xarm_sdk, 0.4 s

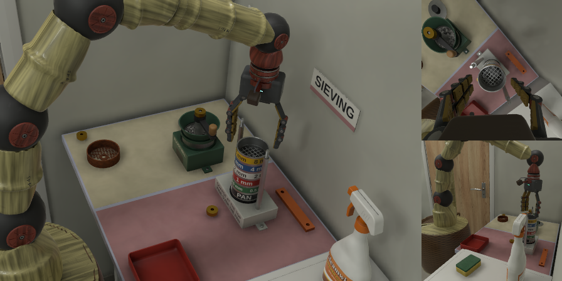R 608 17 221, 0 0 -100, 68 -73 0, 96. Camera -75 -809 1088, 43 64 -64, 86 -51 7
arm.set_servo_cartesian([608.4, 17.1, 220.7, -180.0, 0.3, 43.1])
arm.set_gripper_position(617)

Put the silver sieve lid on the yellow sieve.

arm.set_servo_cartesian([609.7, 64.5, 290.8, -179.9, 0.4, 43.1])
arm.set_gripper_position(360)
